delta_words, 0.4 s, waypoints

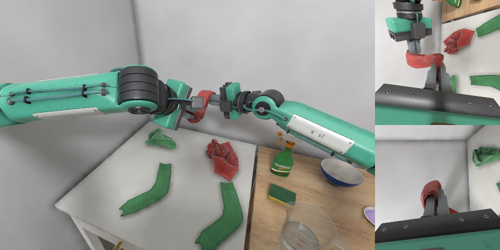R 71 258 582, -75 21 63, 25 97 -2, 4. L 10 243 448, 48 59 65, -35 81 -47, 6. Base. Head 12 32. Camera 1403, 0 53 85, 100 0 0

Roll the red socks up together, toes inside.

R left 1 up 1 near 1 tipnear 12 cw 1 tipleft 12 open 1 L right 7 down 1 near 1 tipaway 0 close 1 B500500500
